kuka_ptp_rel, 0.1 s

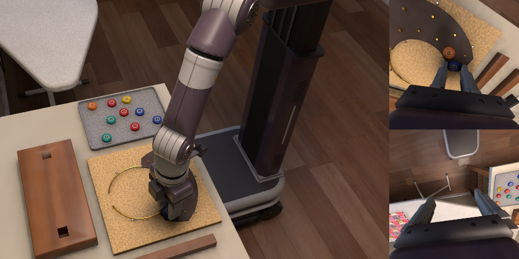R joints -9 26 23 128 0 3 10, 319 -144 234, 0 0 -100, 0 100 0, 94. L joints 38 77 23 47 0 32 -24, 441 486 40, 1 0 -100, -26 97 0, 32. Torso joints 930. Base. Camera 639 991 924, -29 -60 -75, -93 36 7

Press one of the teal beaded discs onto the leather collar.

R: PTP_REL {A1 0.02, A2 0.04, A3 -0.01, A4 -0.05, A5 -0.04, A6 0.04, A7 0.02}
L: PTP_REL {A1 -1.34, A2 -2.33, A3 1.45, A4 2.19, A5 -0.03, A6 -1.31, A7 1.36}
